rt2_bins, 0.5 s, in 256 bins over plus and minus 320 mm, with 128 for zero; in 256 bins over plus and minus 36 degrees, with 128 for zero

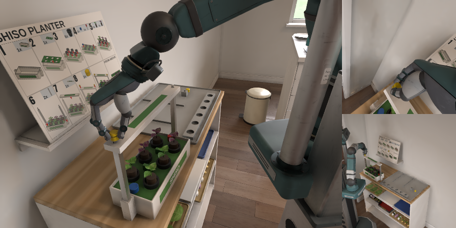R -45 598 1153, -17 2 -99, 9 100 0, 13, tips 15 32 124, 20 59 125, 4 60 125. Base. Camera -466 497 1438, 86 -6 -51, -9 -100 -4

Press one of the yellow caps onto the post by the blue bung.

0 128 128 125 128 128 128 255 128 128 128 128 128 128 128 128 128 128 128 128
